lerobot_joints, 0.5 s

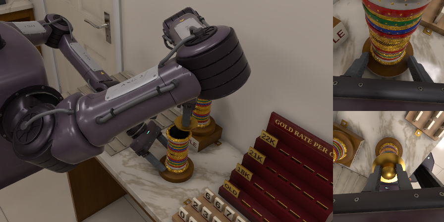R joints 128 34 -122 106 -73 27 -149, 474 -163 218, 1 0 -100, -80 -59 0, 29. L joints 75 27 -112 106 -11 -24 -97, 447 -117 37, 36 -68 -64, -89 -46 0, 77. Torso joints 758. Base. Camera -62 -659 797, 54 59 -61, 76 -65 5
{"right_j1.pos": 127.9, "right_j2.pos": 34.1, "right_j3.pos": -121.6, "right_j4.pos": 105.9, "right_j5.pos": -73.1, "right_j6.pos": 26.6, "right_j7.pos": -149.3, "right_grip.pos": 27, "left_j1.pos": 75.3, "left_j2.pos": 27.0, "left_j3.pos": -112.3, "left_j4.pos": 106.1, "left_j5.pos": -10.6, "left_j6.pos": -24.2, "left_j7.pos": -97.5, "left_grip.pos": 70, "t1.pos": 757.8, "forward.pos": 0.0, "left.pos": 0.0, "turn_left.pos": 0.0}

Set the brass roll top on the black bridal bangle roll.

{"right_j1.pos": 126.8, "right_j2.pos": 33.2, "right_j3.pos": -120.2, "right_j4.pos": 108.0, "right_j5.pos": -72.6, "right_j6.pos": 25.7, "right_j7.pos": -145.8, "right_grip.pos": 19, "left_j1.pos": 75.0, "left_j2.pos": 26.6, "left_j3.pos": -112.4, "left_j4.pos": 105.4, "left_j5.pos": -10.8, "left_j6.pos": -24.3, "left_j7.pos": -97.3, "left_grip.pos": 70, "t1.pos": 757.4, "forward.pos": 0.1, "left.pos": -0.1, "turn_left.pos": 0.0}
